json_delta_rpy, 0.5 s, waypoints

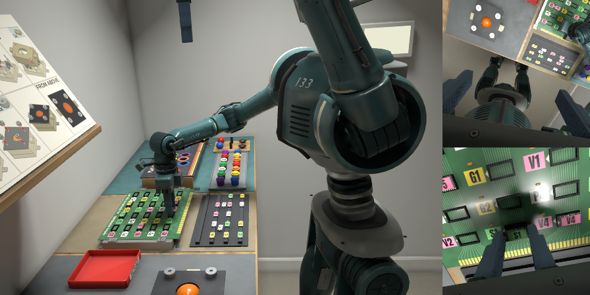R 457 -226 921, 0 0 -100, -14 -99 0, 31. L 353 0 1438, 0 0 -100, 0 -100 0, 110. Base. Camera 339 830 1482, -5 -94 -34, -100 7 -7

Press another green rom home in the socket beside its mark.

{"right": {"position": {"x": 0.1, "y": 0.2, "z": -10.6}, "rotation": {"roll": 0.1, "pitch": 0.1, "yaw": 0.1}, "grip": 0.13}, "left": {"position": {"x": 0.1, "y": 0.1, "z": 0.0}}, "base": {"forward": -0.2, "left": 0.2, "turn_left": 0.0}}
